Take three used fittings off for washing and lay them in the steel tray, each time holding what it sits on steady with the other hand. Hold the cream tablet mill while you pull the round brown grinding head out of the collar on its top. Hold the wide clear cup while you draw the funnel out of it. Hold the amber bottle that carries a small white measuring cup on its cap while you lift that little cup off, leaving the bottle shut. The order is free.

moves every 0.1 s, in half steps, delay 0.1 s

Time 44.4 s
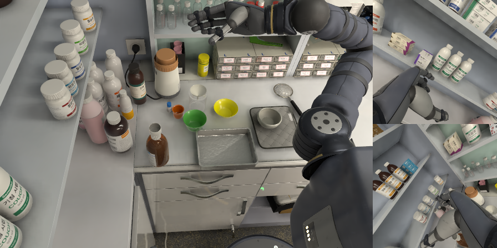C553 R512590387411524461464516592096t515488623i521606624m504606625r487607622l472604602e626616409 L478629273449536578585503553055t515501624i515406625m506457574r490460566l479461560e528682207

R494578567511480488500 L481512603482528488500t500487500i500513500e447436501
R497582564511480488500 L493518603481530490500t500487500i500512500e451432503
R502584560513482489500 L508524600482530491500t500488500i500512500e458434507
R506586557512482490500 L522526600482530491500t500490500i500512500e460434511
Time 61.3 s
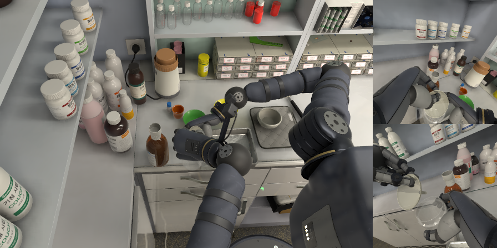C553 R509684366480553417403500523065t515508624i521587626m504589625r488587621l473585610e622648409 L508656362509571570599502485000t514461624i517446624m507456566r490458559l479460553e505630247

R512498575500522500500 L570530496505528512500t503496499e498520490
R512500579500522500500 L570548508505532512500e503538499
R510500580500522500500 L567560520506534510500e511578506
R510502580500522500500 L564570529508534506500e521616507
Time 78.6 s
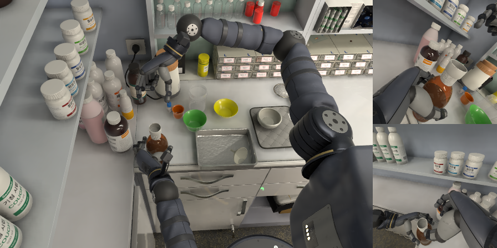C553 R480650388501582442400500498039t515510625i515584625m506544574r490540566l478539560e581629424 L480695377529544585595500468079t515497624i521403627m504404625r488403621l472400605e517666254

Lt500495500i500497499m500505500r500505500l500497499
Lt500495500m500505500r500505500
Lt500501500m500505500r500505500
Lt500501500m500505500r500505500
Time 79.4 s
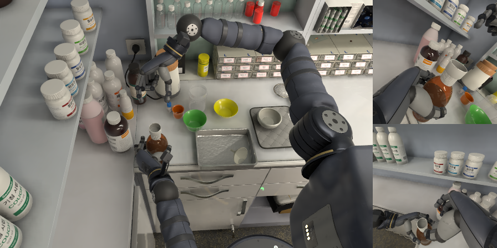C553 R480650388501582442400500498039t515510625i515584625m506544574r490540566l478539560e581629424 L480695377529544585595500468072t515493624i521400626m504412625r488410621l472397603e517666254

R498514495 Lt501474496m500512499l500502501
R496534486 Lt501475495i500509501m500517498r500502500l499500500
R498544483 Ll500499499
R498542483 Lm501518498
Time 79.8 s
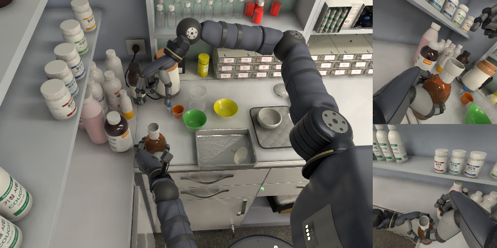C553 R480653387501582442400500498040t515510625i515584625m506544574r490540566l478539560e581629424 L480695377529544585595500468064t516486625i521407627m504408626r488409621l472400604e517666254

R498530487 Lt501475495r500504500l500498499
Lt501474495l500505503
Lm500517498r500504500l500504502
Ll500499499
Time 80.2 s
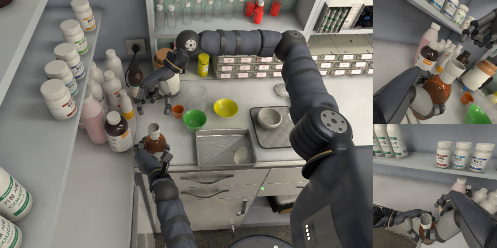C553 R479659385501582442400500498040t515510625i515584625m506544574r490540566l478539560e582629424 L480695377529544585595500468064t515487624i521408628m504409626r488410621l472399604e518666254

Ll500502501
R499510493 Ll500503501
R495528484
R493540478 Ll500501500
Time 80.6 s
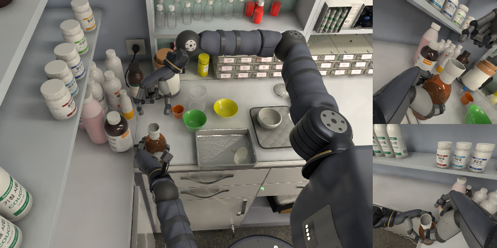C553 R479660384501582442400500498040t515510625i515584625m506544574r490540566l478539560e581629424 L480695377529544585595500468064t515487624i521408628m504409626r488410621l472404607e518666254

R496542478 Ll500503502
R500538479
R500534482
R499524488
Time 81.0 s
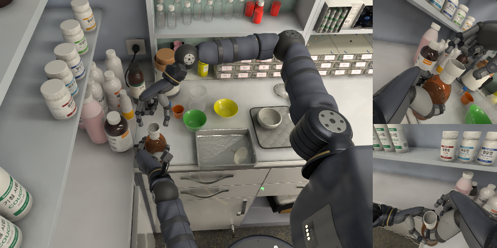C553 R478669380501582442400500498040t515510625i515584625m506544574r490540566l478539560e580629424 L480695377529544585595500468064t515487624i521408628m504409625r488410621l472408608e518666254

hold
R499500497
hold
hold
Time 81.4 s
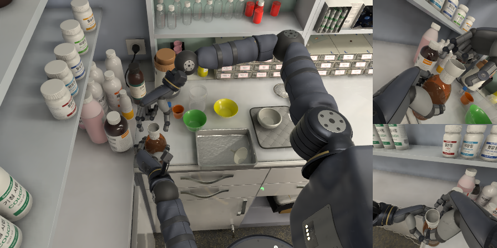C553 R478672378501582442400500498040t515510625i515584625m506544574r490540566l478539560e580629424 L480695377529544585595500468064t515487624i521408628m504409625r488410621l472409609e518666254

hold
Rt500505500i500495500
hold
Ri500495500
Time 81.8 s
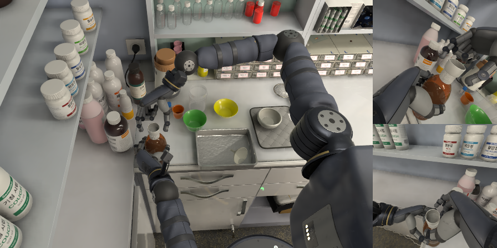C553 R478672378501582442400500498036t515512625i515582625m506544574r490540566l478539560e580629424 L480695377529544585595500468064t515487624i521408628m504409625r488410621l472409609e518666254

Rt500504500i500495500
Ri500495500
Rt500503500i500495500
Rt500504500i500495500
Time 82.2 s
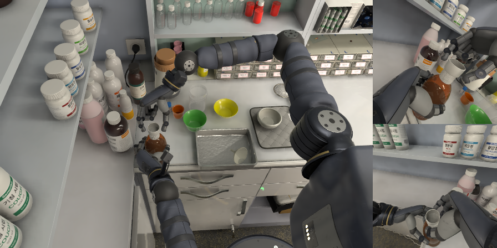C553 R478672378501582442400500498029t515516625i515576625m506544574r490540566l478539560e580629424 L480695377529544585595500468064t515487624i521408628m504409625r488410621l472409609e518666254

Rt500504500i500495500
Rt500505500i500495500
Rt500505500i500495500
Rt500501500i500495500
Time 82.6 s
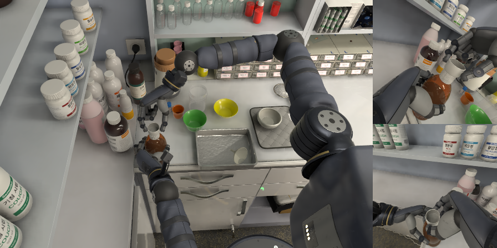C553 R478672378501582442400500498022t515520625i515571626m506544574r490540566l478539560e580629424 L480695377529544585595500468064t515487624i521408628m504409625r488410621l472409609e518666254

Rt500504499i500496499
Rt500508498i500492498m500500497r500500497l501500498
Rt501512498i501491498
Rt501510498i501491498m500500497r500500497l501500497
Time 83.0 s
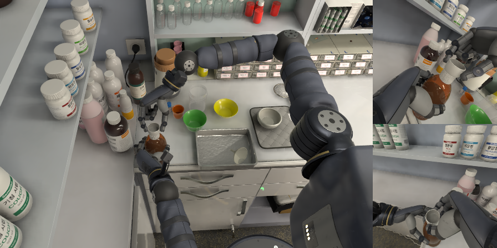C553 R478672378501582442400500498020t515521624i515569625m506544574r490540565l479539559e580629424 L480695377529544585595500468064t515487624i521408628m504409625r488410621l472409609e518666254

Rt500511498i501490498m500500497r500500497
R500496500m500500497r500500497l501500498
R500486500m500500497r500500497l500500498
R500474500
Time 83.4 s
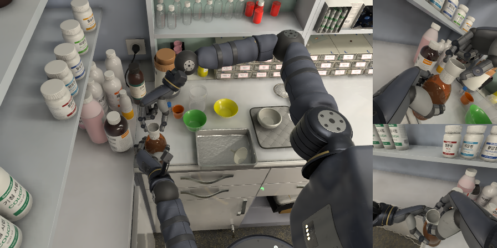C553 R478672378501582442400500498019t515522624i515569625m506544569r490540561l479539556e580629424 L480695377529544585595500468064t515487624i521408628m504409625r488410621l472409609e518666254

R501470498m500500497r500500497l500500498
R501476498
R500486500m500500497r500501498l500501498
hold
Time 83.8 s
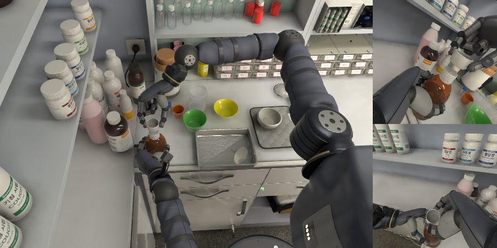C553 R478666378501582442400500498019t515522624i515569625m506544566r491540558l479539554e580629424 L480695377529544585595500468064t515487624i521408628m504409625r488410621l472409609e518666254

Rm500501498r499501499l500501498
hold
R505498498500498500500m500501499r499501499l500501499
R525492500502490501500
R546488502502482501500e534516496
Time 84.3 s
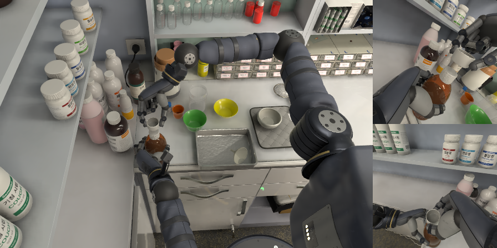C553 R479665378501582442400500498020t515522624i515569625m506545563r490541557l478541551e580629424 L480695377529544585595500468064t515487624i521408628m504409625r488410621l472409609e518666254

R568496504502476501500r500502499e545516497
R580510504504470502500e551516493
R584530504504466502500
R581544505504466502500
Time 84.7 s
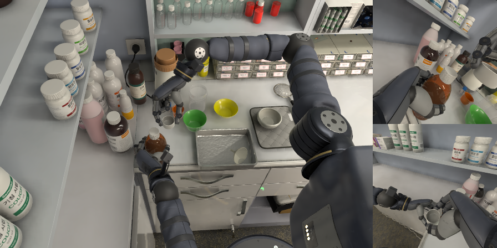C553 R495666379511583446403499478020t515522624i515569625m506545563r490543556l478541551e592633423 L480695377529544585595500468064t515487624i521408628m504409625r488410621l472409609e517666254

R579556506503466499500
R576560506504466500500
R574564510504468502500
R573564512504468502500e528514490
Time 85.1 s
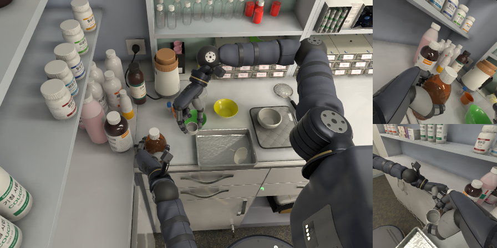C553 R510677381522585452410499457020t515522624i515569625m506545563r490543556l478541551e599634421 L480695377529544585595500468064t515487624i521408628m504409625r488410621l472409609e517666254

R572564514504466500500
R573562516504466500500
R576558518504466500500
R572556518505468503500
